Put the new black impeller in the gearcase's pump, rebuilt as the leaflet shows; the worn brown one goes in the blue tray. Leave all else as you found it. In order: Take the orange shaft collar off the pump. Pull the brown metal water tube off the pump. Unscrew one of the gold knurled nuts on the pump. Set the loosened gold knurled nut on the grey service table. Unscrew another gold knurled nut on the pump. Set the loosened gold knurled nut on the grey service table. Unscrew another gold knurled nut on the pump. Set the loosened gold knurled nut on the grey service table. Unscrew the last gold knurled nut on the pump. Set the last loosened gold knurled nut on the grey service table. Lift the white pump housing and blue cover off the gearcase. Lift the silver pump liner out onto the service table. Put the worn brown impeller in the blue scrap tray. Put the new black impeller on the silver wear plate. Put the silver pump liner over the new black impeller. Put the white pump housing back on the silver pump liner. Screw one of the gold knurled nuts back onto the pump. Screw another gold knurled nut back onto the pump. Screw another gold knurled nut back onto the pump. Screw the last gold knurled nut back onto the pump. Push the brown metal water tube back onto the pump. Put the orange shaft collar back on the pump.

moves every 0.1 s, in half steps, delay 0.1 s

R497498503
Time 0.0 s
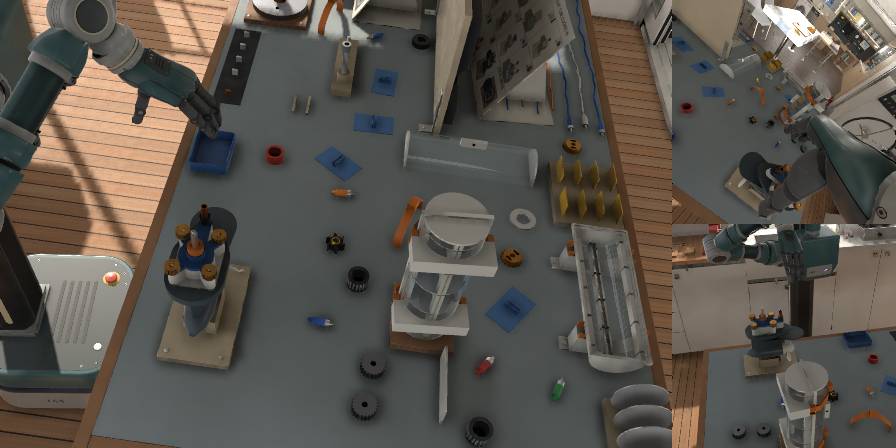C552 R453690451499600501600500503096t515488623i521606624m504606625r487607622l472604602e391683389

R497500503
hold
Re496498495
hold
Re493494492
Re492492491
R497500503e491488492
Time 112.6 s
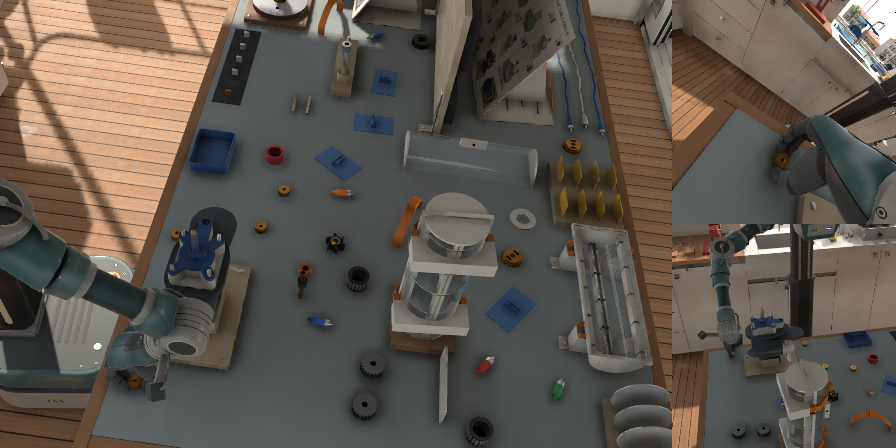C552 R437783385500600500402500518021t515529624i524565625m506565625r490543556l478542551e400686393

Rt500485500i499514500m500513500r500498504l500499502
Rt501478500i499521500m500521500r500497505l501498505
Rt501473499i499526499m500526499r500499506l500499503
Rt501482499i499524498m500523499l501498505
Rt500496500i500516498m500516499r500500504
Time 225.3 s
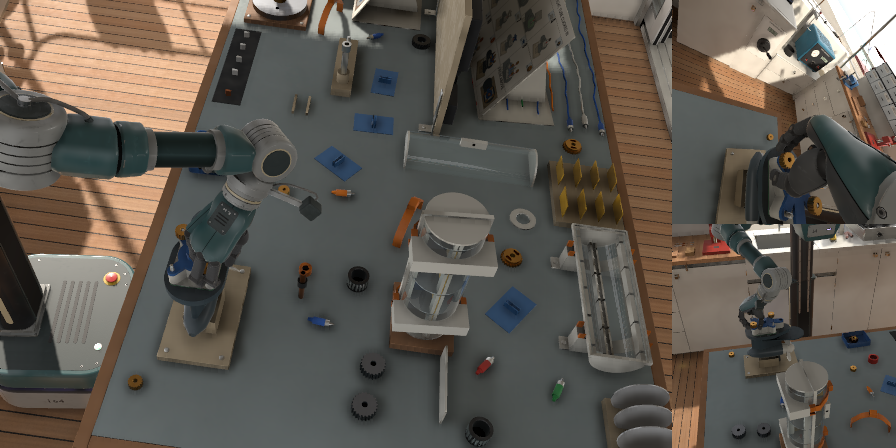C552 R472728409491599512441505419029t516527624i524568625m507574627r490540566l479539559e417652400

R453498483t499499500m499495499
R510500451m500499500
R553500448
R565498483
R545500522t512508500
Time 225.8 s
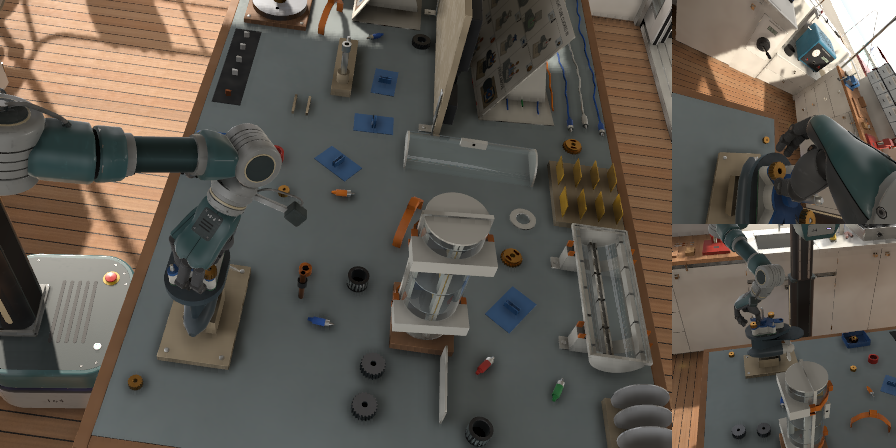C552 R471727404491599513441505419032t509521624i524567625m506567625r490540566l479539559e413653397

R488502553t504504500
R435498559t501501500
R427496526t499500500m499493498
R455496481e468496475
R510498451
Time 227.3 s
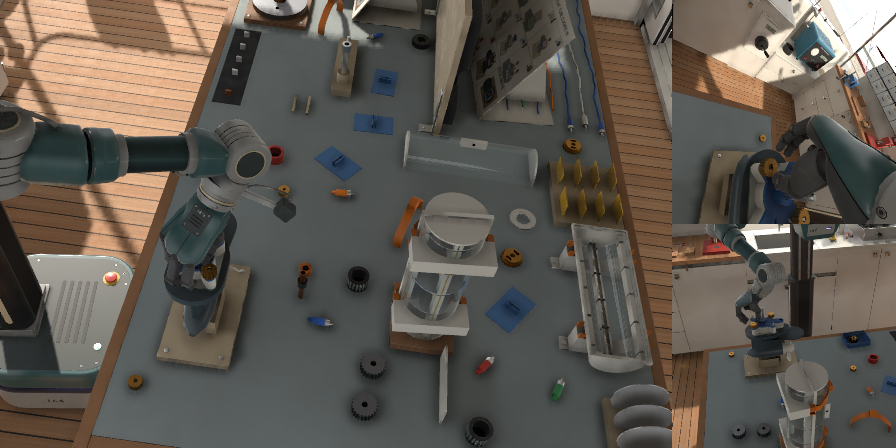C552 R467727405491599513441505419031t506522624i524567625m506567625r490540566l479539559e410653395

R545504522t511507500
R488502556e507490508
R435496559t501501500e473488478
R424496526t499500500
R453496483
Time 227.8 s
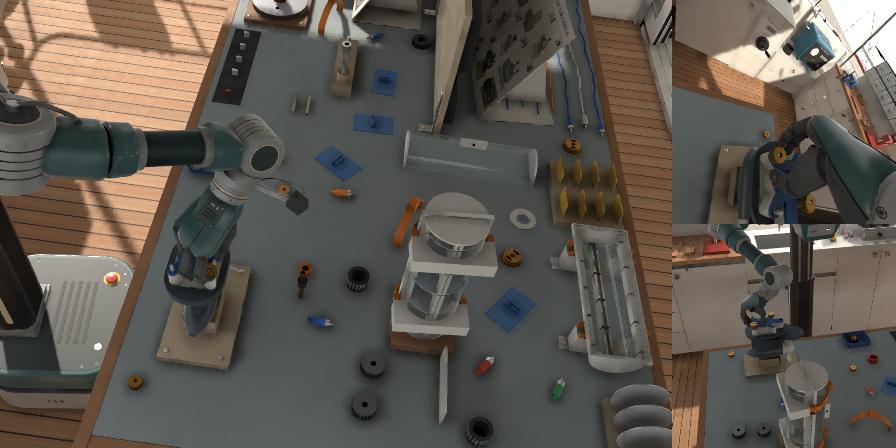C552 R467728411491599512441505419028t516527624i525571626m506569625r490540566l479539559e414652398

R510500451
R555502450
R565500483
R545502522t512507500
R488500553t504503500
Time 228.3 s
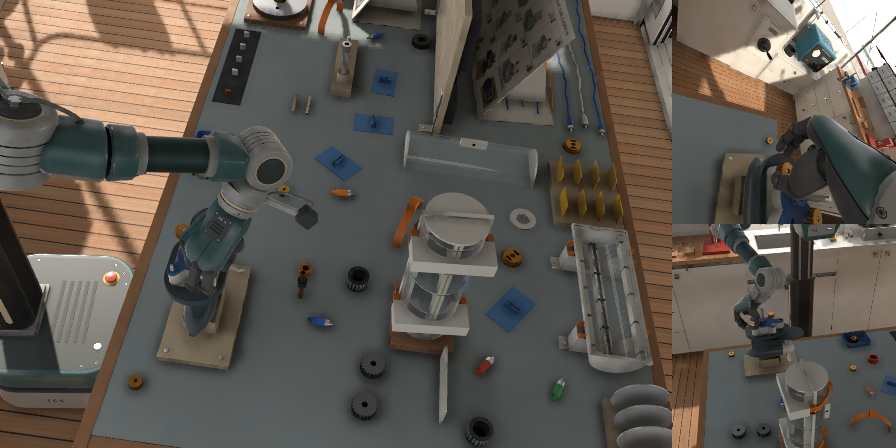C552 R474728404491599513441505419027t514525624i524567625m506567625r490540566l479539559e416653399

R435496559t501501500
R424498526t499500500
R453498483
R510498451
R553500448
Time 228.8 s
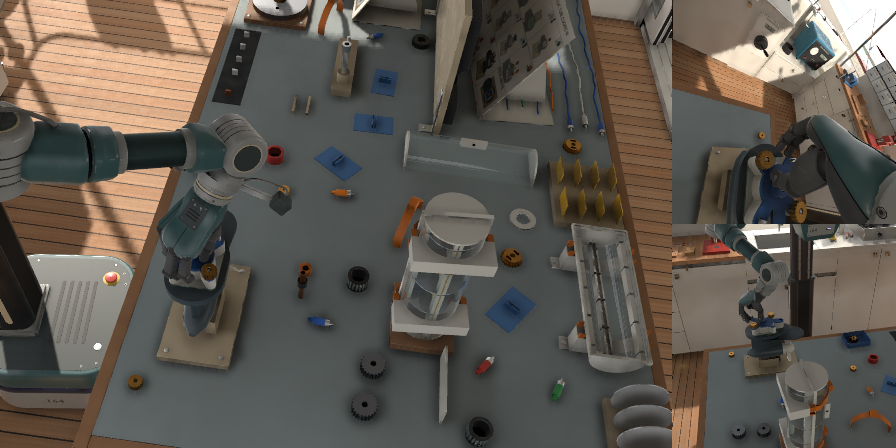C552 R464727407492599512441505419026t515527624i524567625m506567625r490540566l479539559e410653395

R565500483
R544504523t512506500
R488502556t504502500e505494506
R435496559t501500500e473486478
R426498525t499500500e457496466
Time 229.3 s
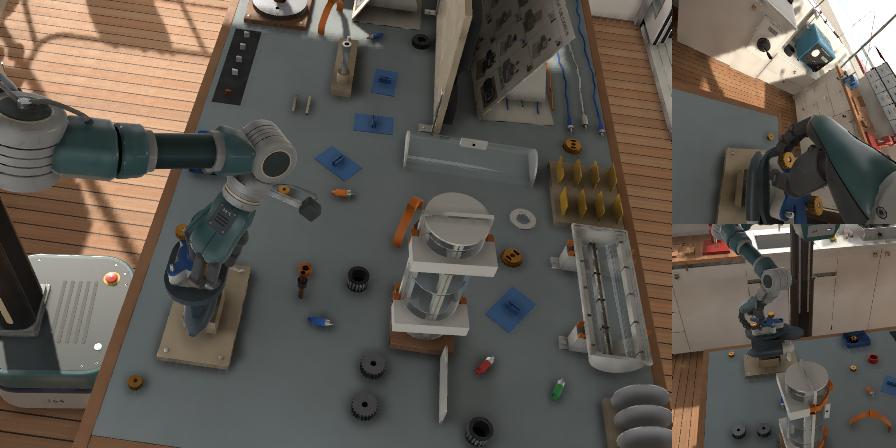C552 R472728409491599512441505419030t516527624i524568625m507574627r490540566l479539559e417653400

R455496481e466502474
R510498451
R555500450
R563500485
R544506523t510504501
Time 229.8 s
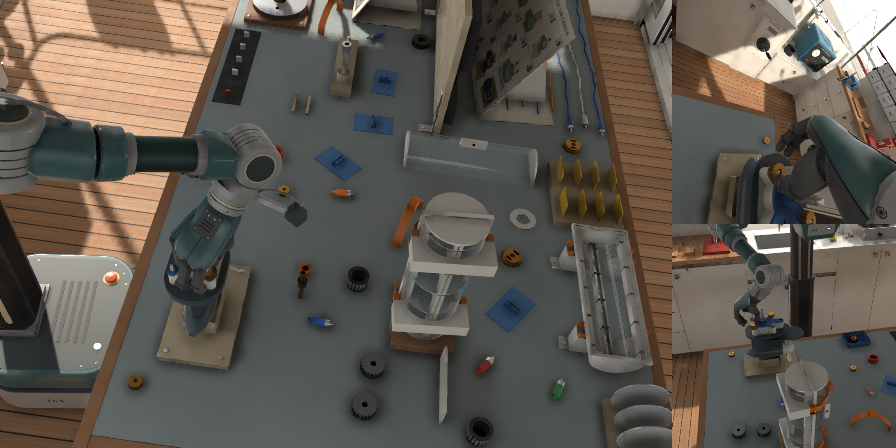C552 R471727403491599513441506419028t509525624i524567625m506567625r490540566l479539559e413652397

R489502555
R435496559t501500500
R424498526t499500500
R453498483
R510498451
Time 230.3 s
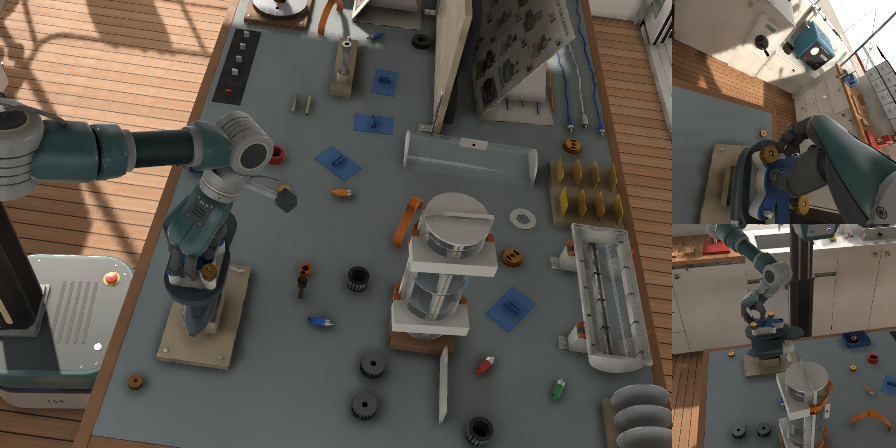C552 R464728410492599512441505419026t516526624i524568625m506567625r490540566l479539559e412653396

R553500448
R563500485
R544502520t512507500
R488500553t504503499
R435496559t501501500e473488478
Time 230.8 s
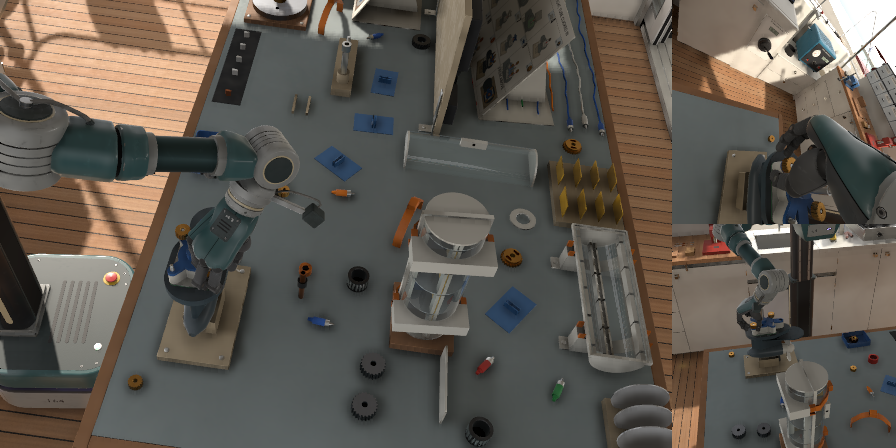C552 R475728407491599513441505419027t516526624i524567625m507569625r490540566l479539559e417654401

R427498526t499499500e458492467
R453498483
R510498451
R551500445
R546500465
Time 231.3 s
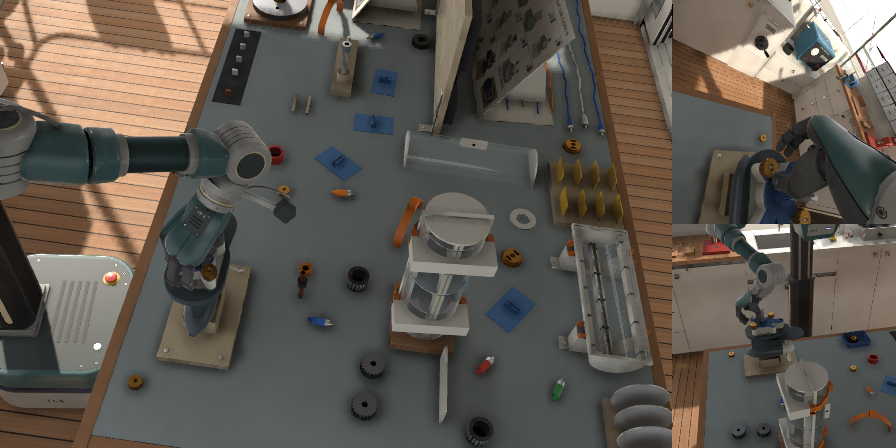C552 R467728405491599513441505419031t506521624i524567625m506567625r490540566l479539559e411653396

R517504483t511508500
hold
Rt501501500
Rt499500500
Rt499499500
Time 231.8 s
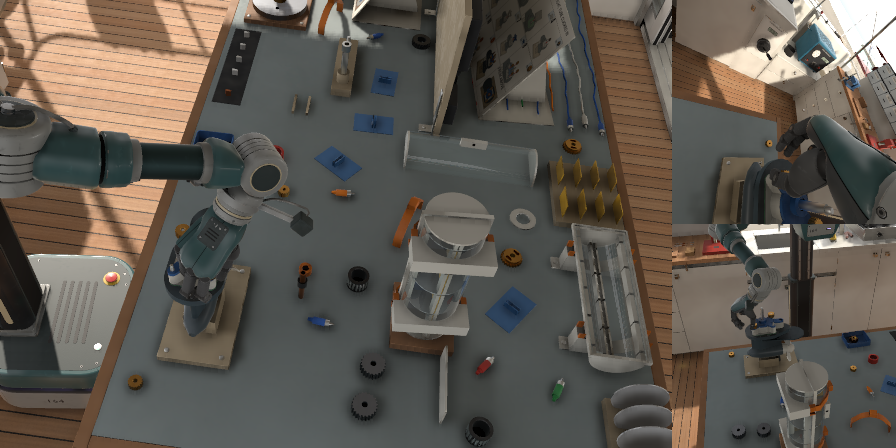C552 R471728401491599513441505419025t516527624i524567625m506567625r490540566l479539559e414653398

hold
R498498504
hold
hold
hold
hold
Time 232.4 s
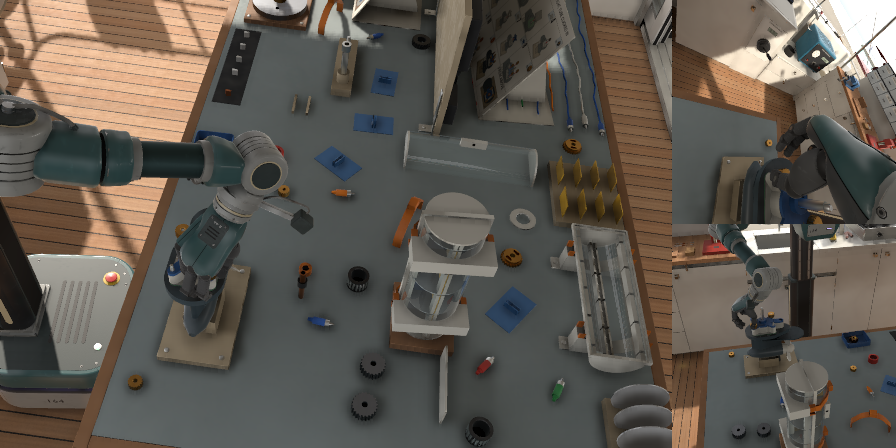C552 R471728402491599513441505419026t515526624i524567625m506567625r490540566l479539559e414653398

R517500522
R527500543
R489500560
R439500558
R429500525
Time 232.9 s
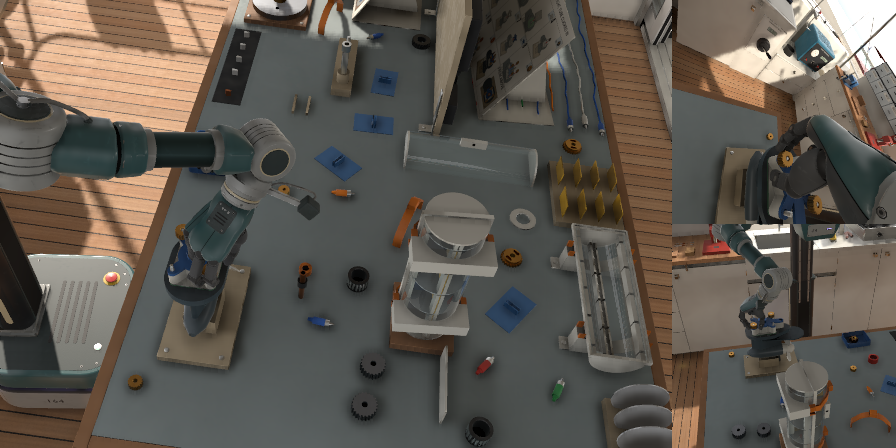C552 R471728409491599512441504419031t515526624i525569625m507575627r490540566l479539559e417653400

R452498481m499494499
R508498451m500499500
R552500450
R563500485
R545504522t509506500m500501500e543498537
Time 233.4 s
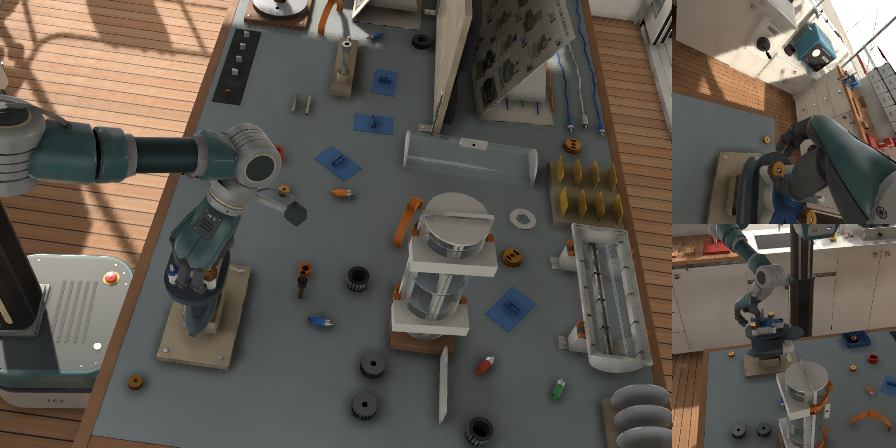C552 R471727404491599513441505419030t511522624i524567625m506567625r490540566l479539559e413653397

R488500553t503503500
R435494559t500501500
R424498526m498492498
R456496483m499495499
R510500451m500499500
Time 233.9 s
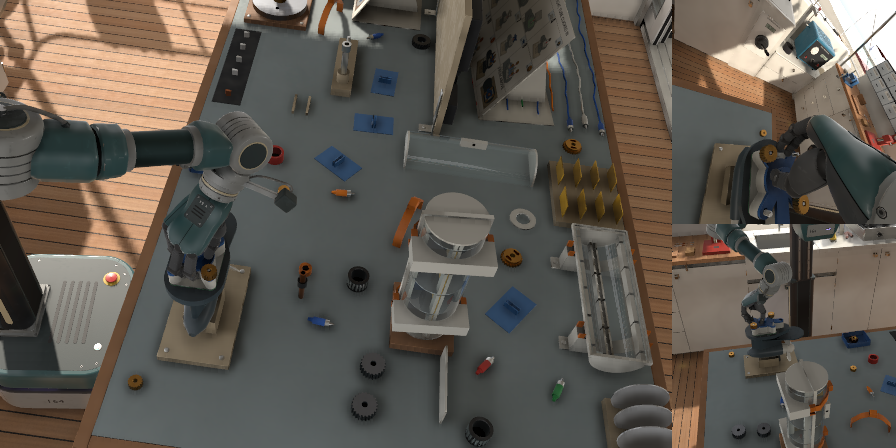C552 R464728410492599512441505419027t515526624i524568625m506568625r490540566l479539559e412652396

R553502448
R563500485
R542502521t511507500
R486500554t503503500
R440496560497500497500t501500500
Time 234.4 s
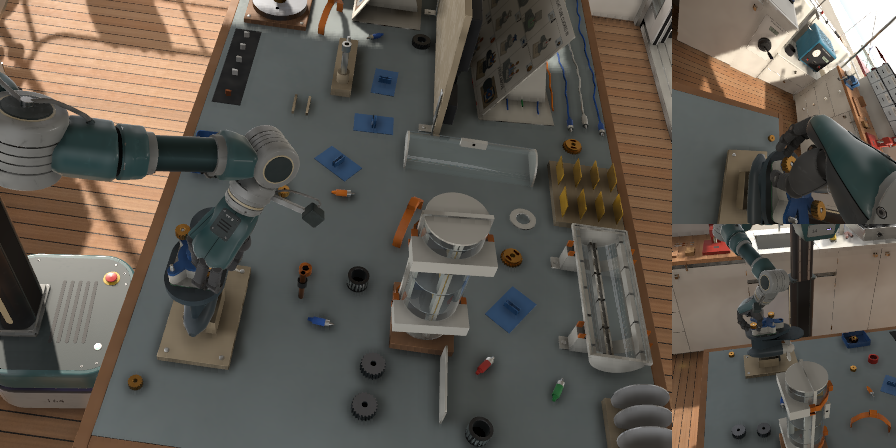C552 R475729407491599513441505419027t516526624i524567625m507570626r490540566l479539559e417654401

R451498529488500489500t499499500
R491498492477494483500m499494499
R511500482489462491500t499500500i499495500m500499500
R509502489507426502500e465488475
R499502496511410504500
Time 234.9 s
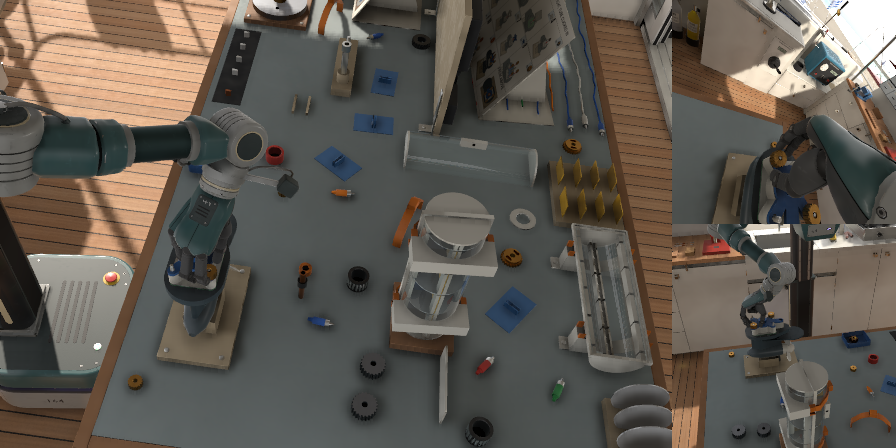C552 R470728409498600504458502409027t515526624i524568626m506567625r490540566l479539559e412653397

R494500500507408499500i499498499
R494498502503408495500i500501500
R497498505503414495500
R497500505502446496500
hold
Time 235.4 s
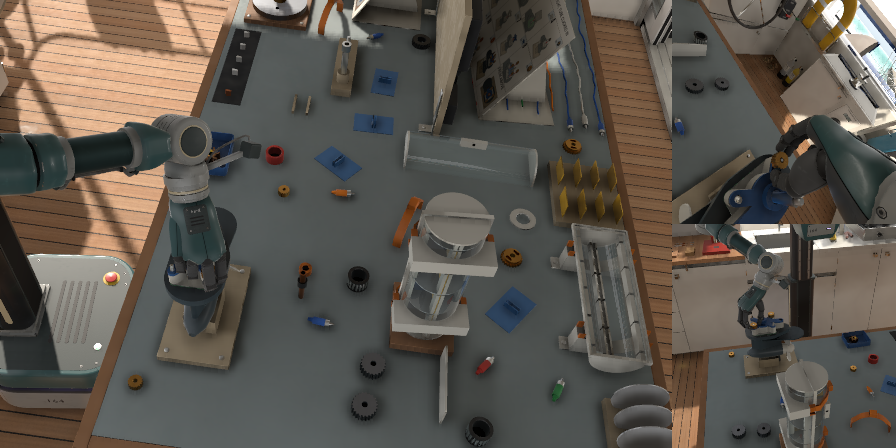C552 R469728408495600506538507408026t515526624i524567626m506567625r490540566l479539559e396652387

R500500503500498500500
hold
hold
hold
hold
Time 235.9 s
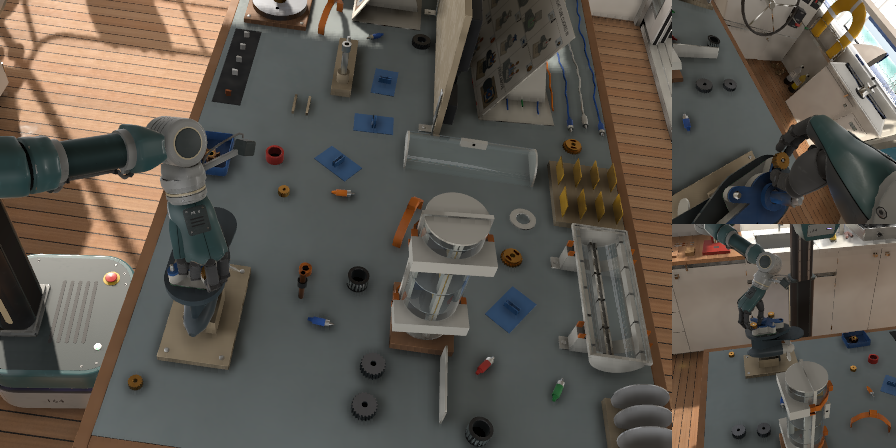C552 R469729408495600506541507409026t515526624i524567626m506567625r490540566l479539559e394653386

R496498501
R496498498
hold
hold
hold
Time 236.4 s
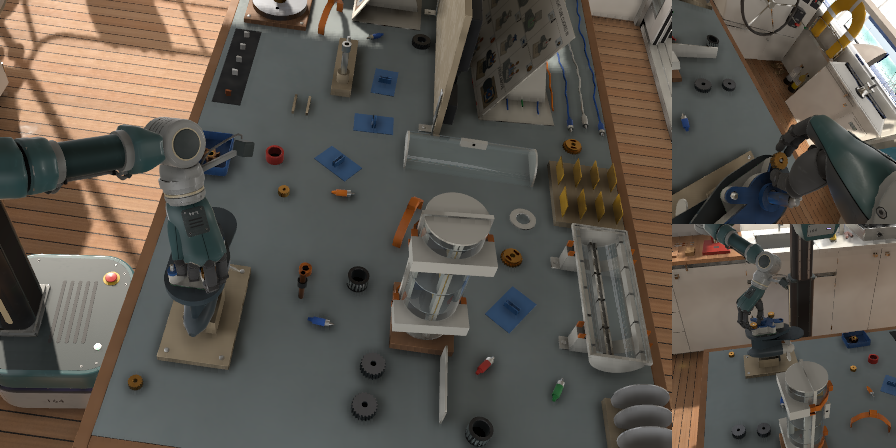C552 R469728407496600506540507409026t515526624i524567626m506567625r490540566l479539559e393653385

Rt500505500i500494500m500495500
hold
Rt500505500i500493500m500495500
Rt500502499i500497499m500499499
Rt501510497i499493498m500496498r500500499l500500499
Rt502519494i498490496m500492496r500500497l500500497
Rt503524492i498487496m499490496l501500497
Ri498487495r500500497
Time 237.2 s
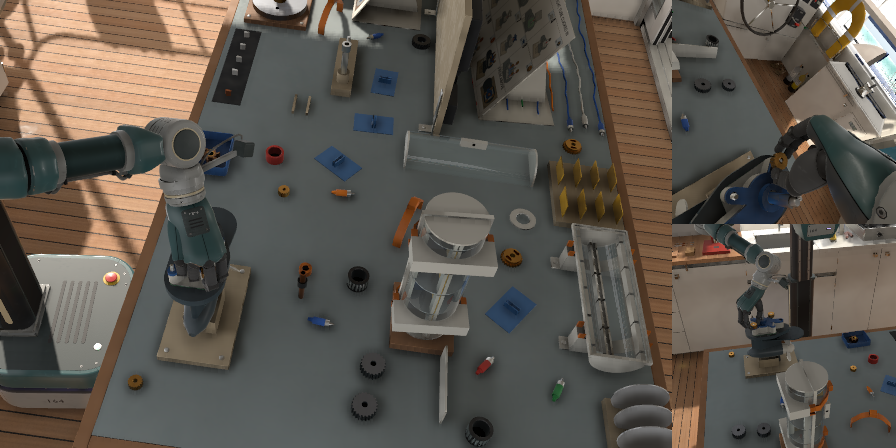C552 R469729407496600506540507409019t515529624i524563626m507563625r490540565l479539558e393653385

R497498503500520500500r500500497l501501498
R498496501498558501500l500500498e551490525
R500496503497584505500i497486496r500500497l500500498
R500496503495592504500t505520493i497488496m500493497l500500498
R498496501495594504500t508522492i497488496m500491496r499500497l500501498
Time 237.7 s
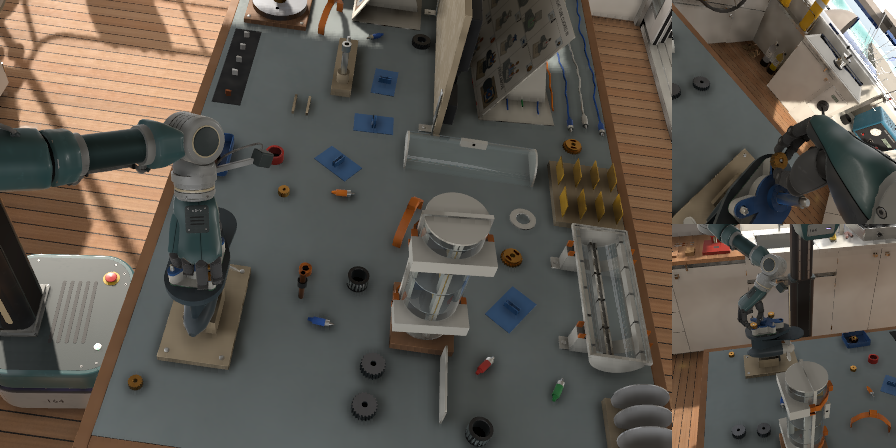C552 R469729408496600507505507400016t511531624i525562625m505562625r491540560l479539555e402652390

R496496501497594505500m500489496l500501498e554506538
R494496502497572505500t510522493r500501498
R494496502497534503500l500501499
Rt512522492m500489495l500501499
Rr499501499
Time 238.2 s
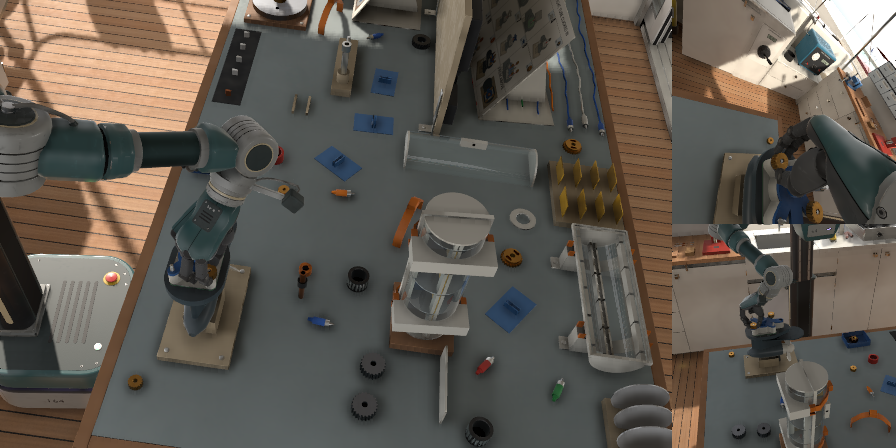C552 R469729408496600506442502419016t509531624i525561625m506563625r490541557l478541552e413653398

R497496503
Rt506512497i498493498m500496499r500501500
Rt498500500i500499500m500502501r501499501
R500496500502502499500t498499500i501500500m500503501
Rt499499499i500501499m500503500
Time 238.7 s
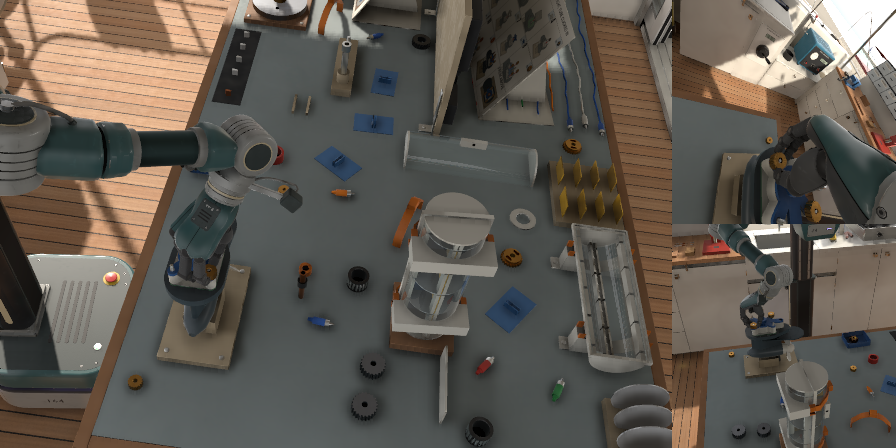C552 R469729408495600506442502419017t511530624i525562626m506561625r490542557l478541551e413653398

R498498501t500499499i500501499m500503500
Rt500498500i500502500m500503500
Rt503492500i500509500m500508500r500499502l500499503
Rt504493501i499508500r499501504
Rt504495501r499500505l501498504
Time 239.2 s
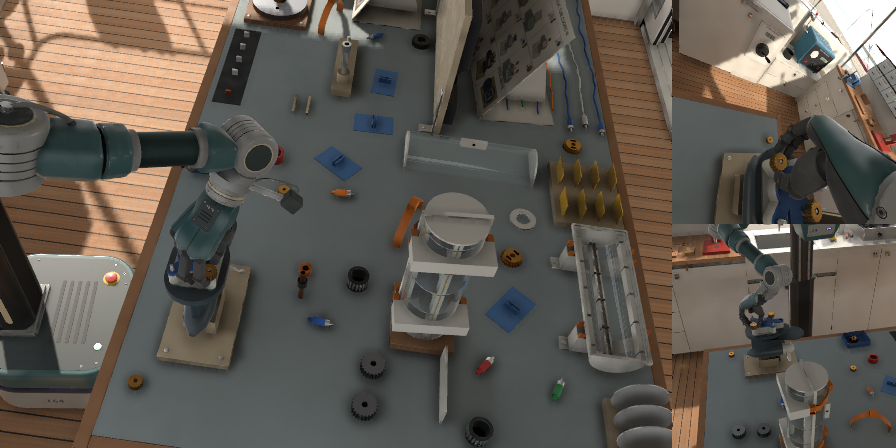C552 R469728408496600507441503419026t510526624i525566625m506567625r491540558l478541552e413653398

Rr500499504l501499504
R497482503500498500500t502500500r500499503l501499504
R497454503500496500500r500500502l500500504
R498422504499486498500r500500502l500500502
R497402508497468500500r500500502l500500501
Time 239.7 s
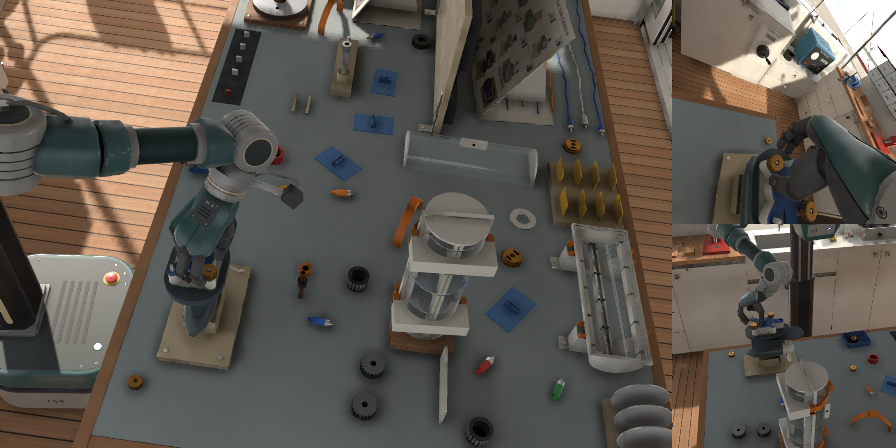C552 R469724407496600507442503419036t514521624i524572625m506572625r490540564l479539558e412651397

R503414531497452500500e487460498
R516450568498442501500
R526488597497442500500
R529514607499448498500
R529524607499452498500
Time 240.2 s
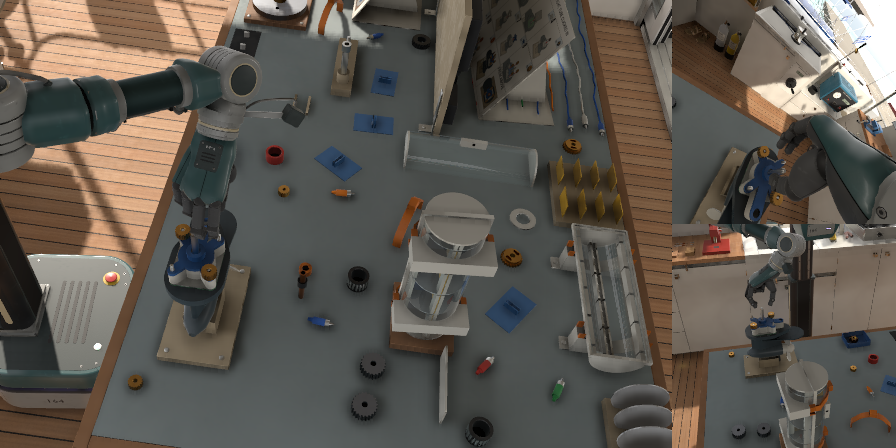C552 R472708420495600503482502402036t515521624i524572625m506572625r490540566l479539559e412643398

R528526605499452498500
R526526607500452497500
R526528607502452499500e545500551
R526528607500452500500
R528530605499452498500
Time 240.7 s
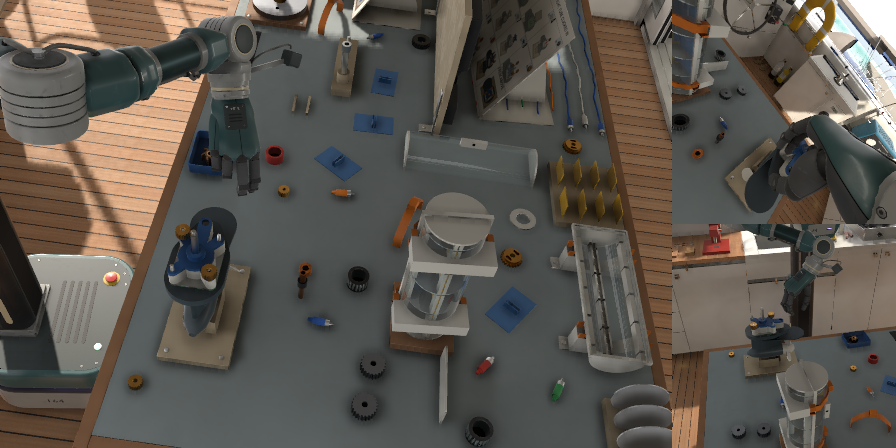C552 R480715448495600500527501404036t515521624i524572625m506572625r490540566l479539559e425643411

R525538602500450497500
R523552594500450497500
R521566582500450497500
R519580574502450499500
R515590563503450497500
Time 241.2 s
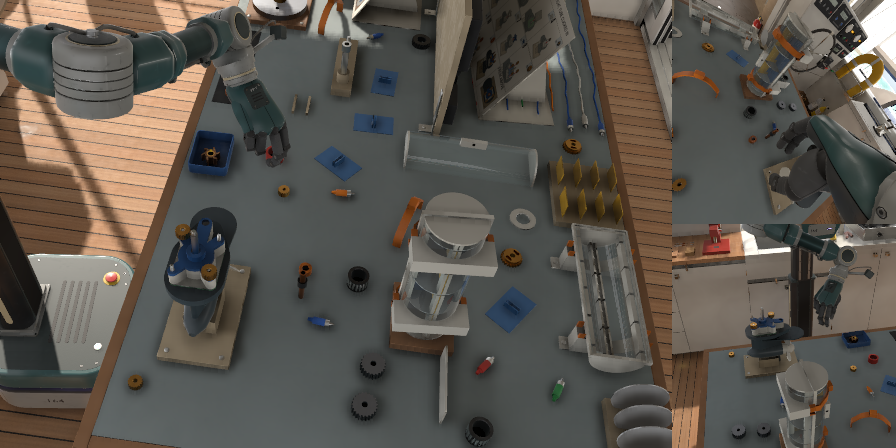C552 R487728475497600498568500426036t515521624i524572625m506572625r490540566l479539559e435648426

R514594556503450497500
R513596555502452499500
R514596556500452497500
R516596555500452497500
R515596553502454499500
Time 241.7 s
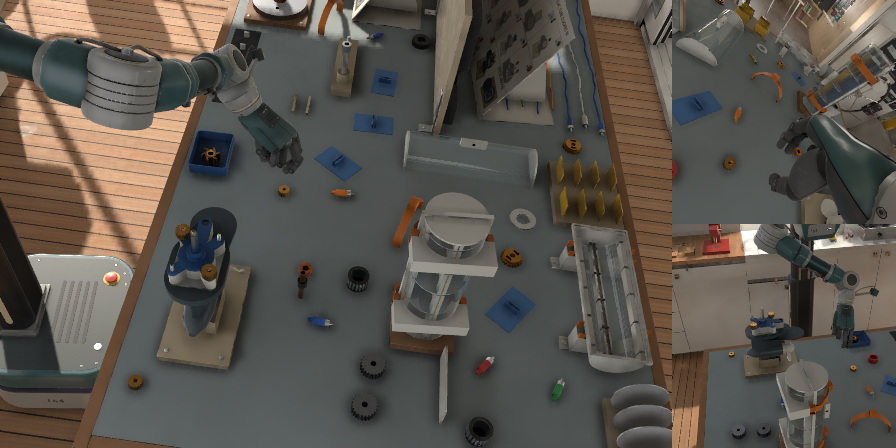C552 R492753491499600498593501464036t515521624i524572625m506572625r490540566l479539559e440662435

R510590539502464499500e503552531
R506576519502480499500e500546524
R501552504e497536515
R499522498e497518503
Re499504498
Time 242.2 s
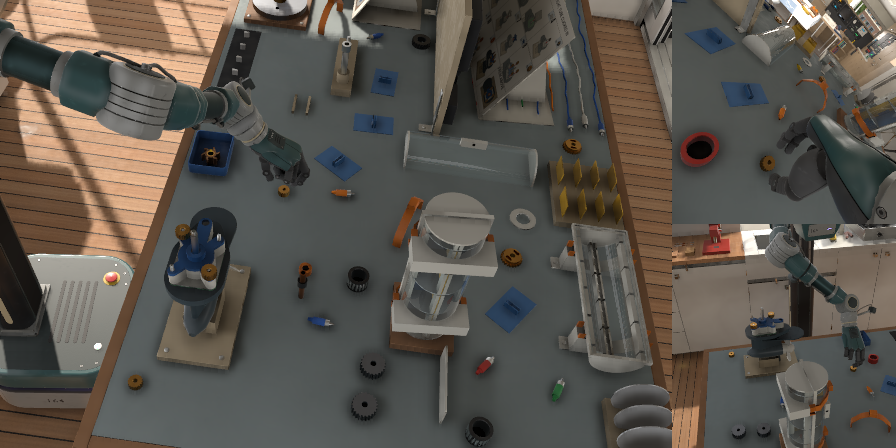C552 R494775500499600499600501490036t515521624i524572625m506572625r490540566l479539559e441675443

hold
hold
hold
R498500501
R500502500
hold
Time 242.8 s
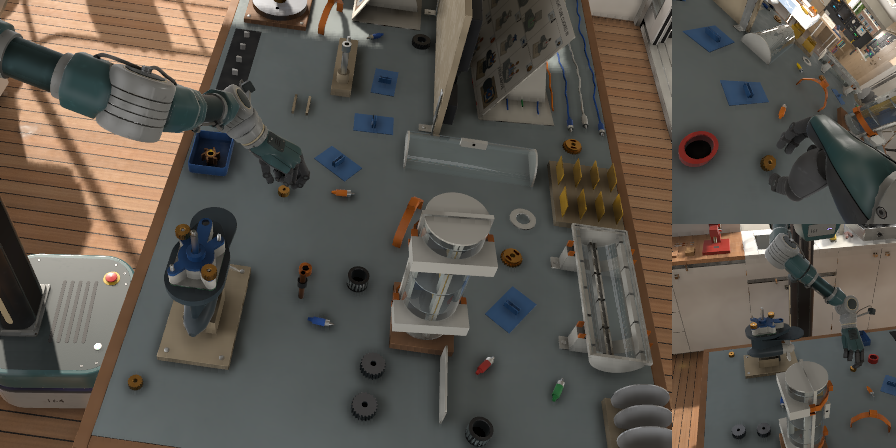C552 R494776500500600500599500489036t515521624i524572625m506572625r490540566l479539559e441675443

hold
hold
R500518506
R501538507
R500540506
R498528504
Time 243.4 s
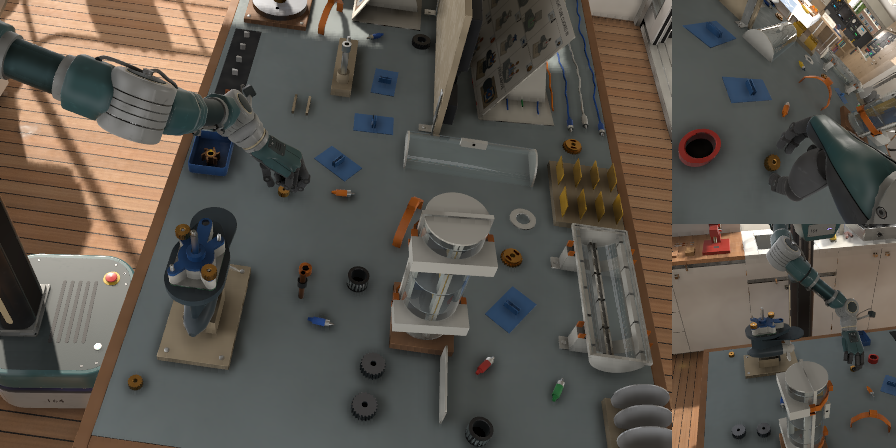C552 R495780500500600500599500489036t515521624i524572625m506572625r490540566l479539559e441679445

R497514503
hold
hold
Rt500502500i499498500m500498500
Rt500504500i499496500m500496500
Rm500496500
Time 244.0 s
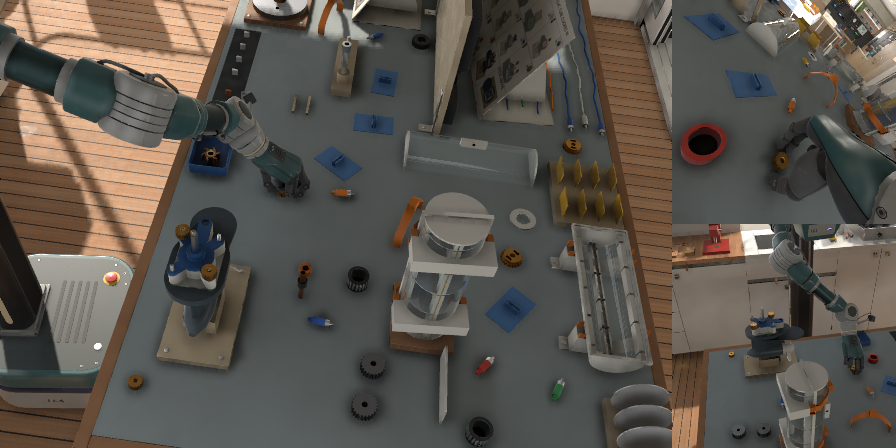C552 R495784501500600500599500489035t515521624i524572625m506572625r490540566l479539559e440681446

Rt500504500i500496500m500496500
R500500500t500504500i500496500m500496500
Rt500504500i500496500m500496500
Rt500505500i500496500m500495500
Rt500505500i500496500m500495500
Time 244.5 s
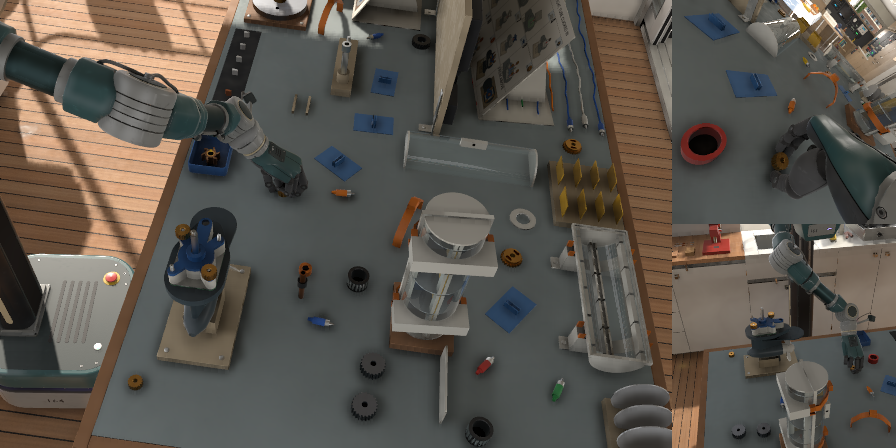C552 R495784501499600500599501489025t515525624i523565625m506565625r490540566l479539559e440681446

Rt500505500i500496500m500495500
Rt500501500i500496500m500501500
Rt501505499i500499500m500498499
Rt501512497i499497499m500495498r500501498l500500499
Rt502518495i499494498m500492497r500500497l501500497
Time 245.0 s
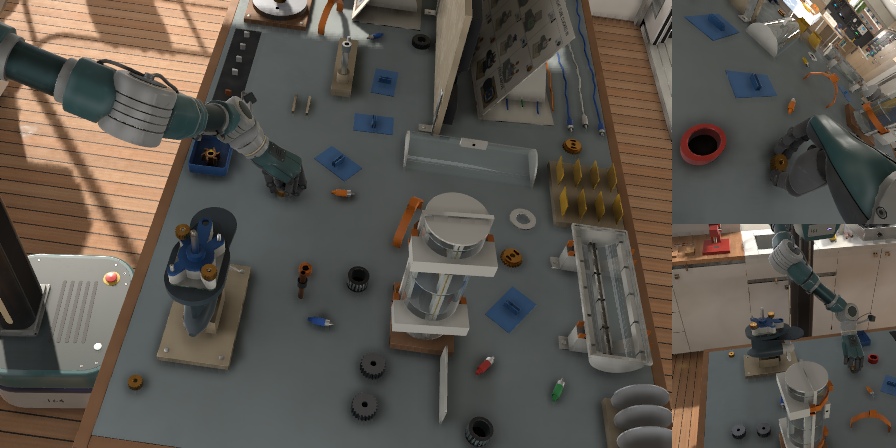C552 R495784501499600500599500489021t515526625i524561626m506562625r490540566l479539559e440681446

Rt502519494i499493497r500500497
R498496501t502519495i499492497m499491497r500500497l501501497
R498476501r500500497
R499448498t501517495r500500497l500500498
R493424485m500491496r500500497l500500498
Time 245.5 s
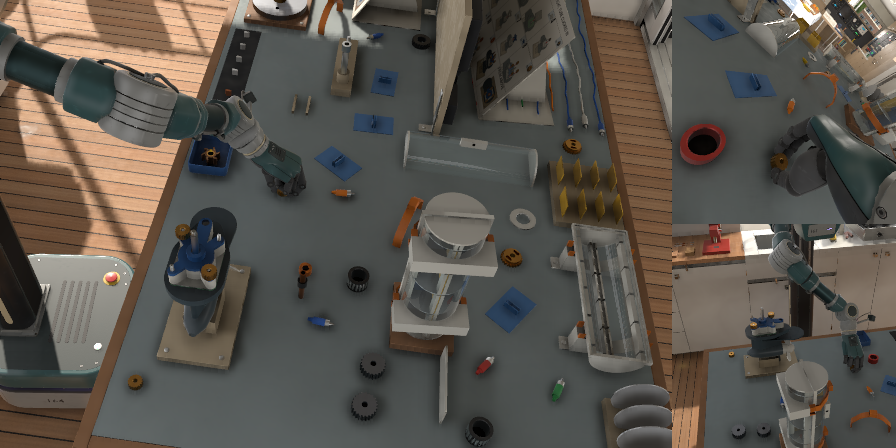C552 R495782500500600500599500489018t515529624i524561625m506561626r490540561l479540556e440680446

R486412472
R483410459500498500500r500501498l500501498
R481410453
R479412452e477432437
R481412450501498502500r499501498l500501498
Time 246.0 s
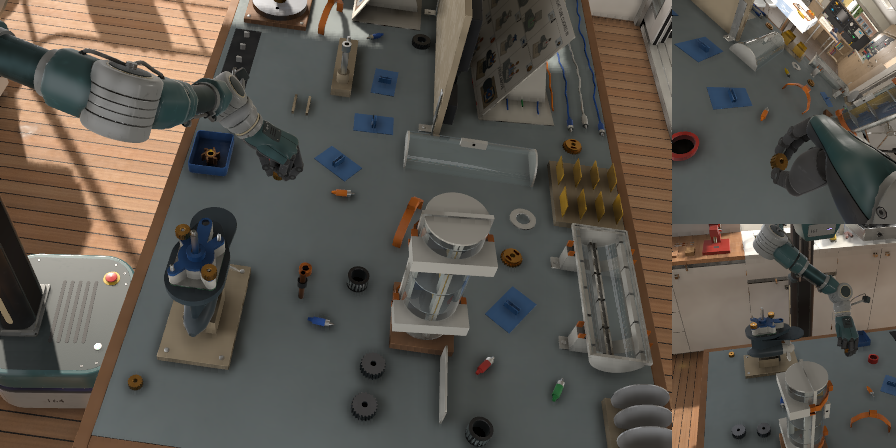C552 R492759492501600500600499490017t515529624i524561625m506561625r491541558l479541553e438664431

R480416446
R476422442498498501500e451458426
R472432431498498501500r500502499e442476421
R471444424
R469456416500498500500
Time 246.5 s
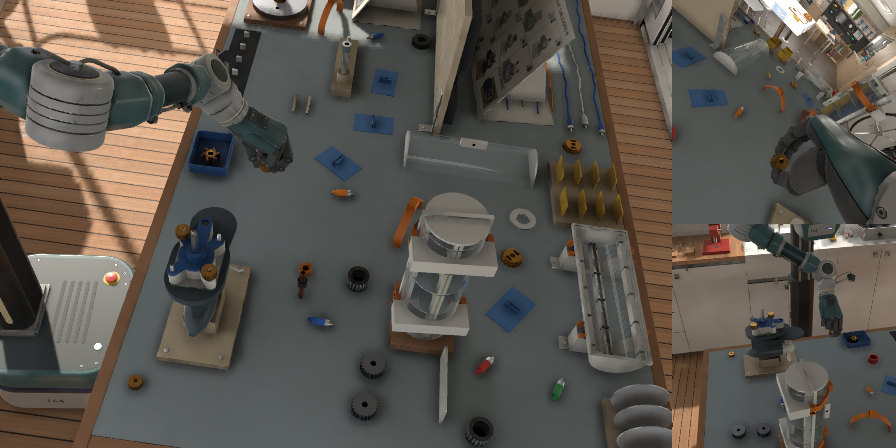C552 R487738476501600500600499492017t515529624i524561625m506561625r490542556l478542551e427651412

R466466413501496502500e417506423
R467472410e410516424
R467474407498498501500
R467474410498498501500e405514442
R466474413e403526449
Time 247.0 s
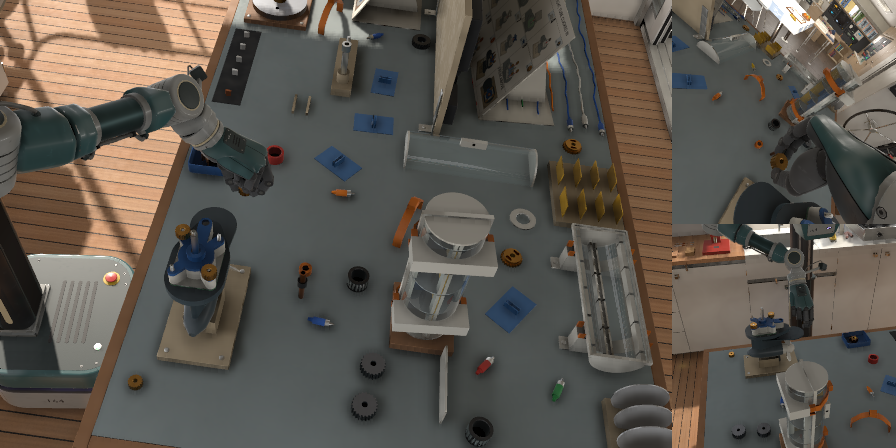C552 R479728450501600500600499495017t515529624i524561625m506561625r490543556l478542551e404650391

R467472410500498500500
R468478414
R477494437500498500500
R487508466
R495512488
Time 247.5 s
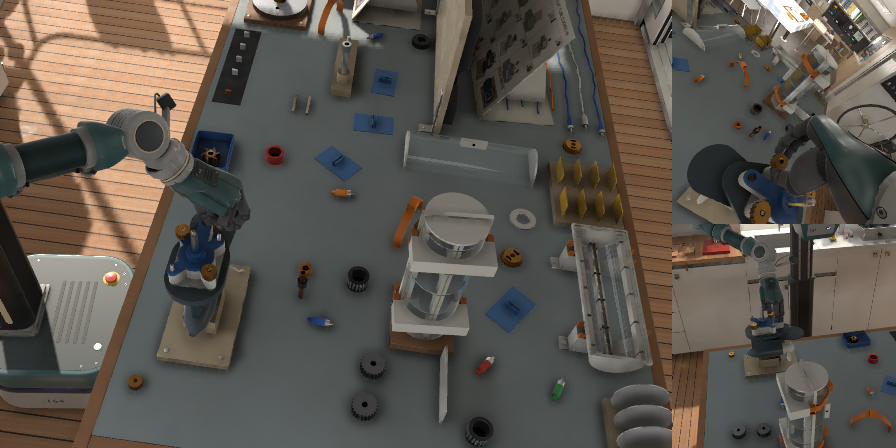C552 R471723427501600500600499497017t515529624i524561625m506561625r490543556l478542551e381656381

hold
hold
hold
hold
hold
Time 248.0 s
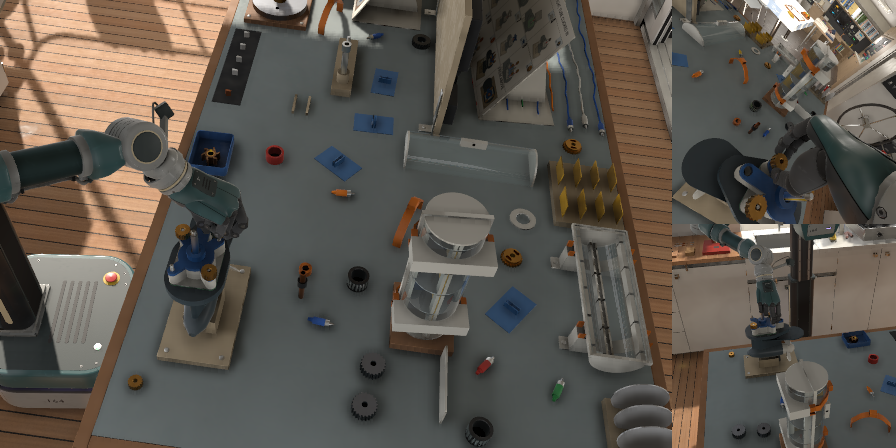C552 R471724426500600500600500497017t515529624i524561625m506561625r490543556l478542551e380657381

R497498503
hold
R497496503
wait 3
R498500501
R500502500
R500508500
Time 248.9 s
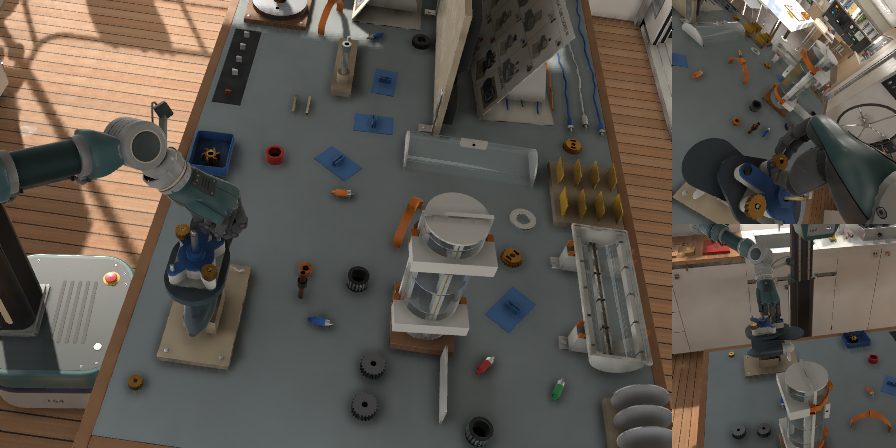C552 R471724425500600500600499497017t515529624i524561625m506561625r490543556l478542551e379657381

R498512501
R497508503
hold
hold
hold
